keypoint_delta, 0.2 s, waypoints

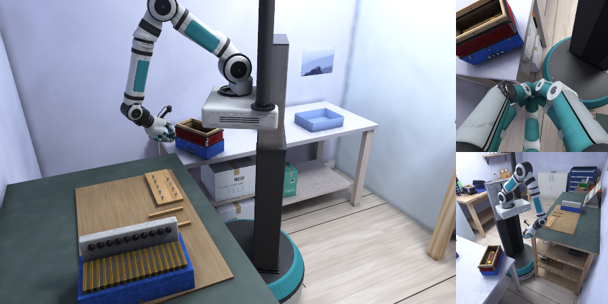R -263 622 1421, 48 70 53, -25 69 -68, 3, tips 0 -9 147, 9 -2 147, 5 8 148, -6 8 147, -9 -3 148. Base. Camera 1510, 0 44 90, 100 1 0

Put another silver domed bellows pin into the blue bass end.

R501554553517458520525456530t500511493i486507490m489483487r511485488l518507488 B500500500
